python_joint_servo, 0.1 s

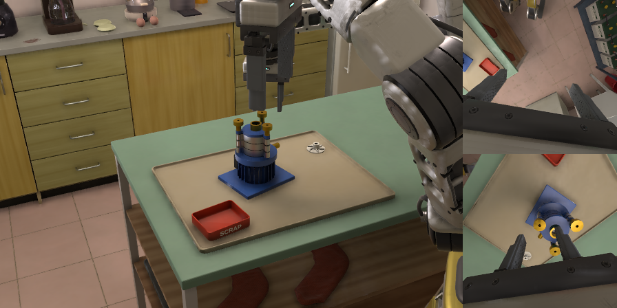R joints 122 44 -123 81 -66 85 -73, 506 -291 243, 0 0 -100, 98 22 0, 51. L joints -11 144 51 82 -35 115 -143, 321 245 529, 0 0 -100, 0 100 0, 110. Torso joints 445. Base. Camera 110 899 804, 34 -81 -49, -93 -37 -3
right.servo_j([2.133, 0.763, -2.151, 1.411, -1.149, 1.482, -1.281])
right.gripper.move(0.051)
left.servo_j([-0.196, 2.505, 0.885, 1.440, -0.612, 2.013, -2.500])
left.gripper.move(0.110)
torso.move(0.445)
base.move(0.000, 0.000, 0.000)

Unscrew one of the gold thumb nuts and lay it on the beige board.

right.servo_j([2.100, 0.773, -2.164, 1.438, -1.170, 1.433, -1.154])
right.gripper.move(0.038)
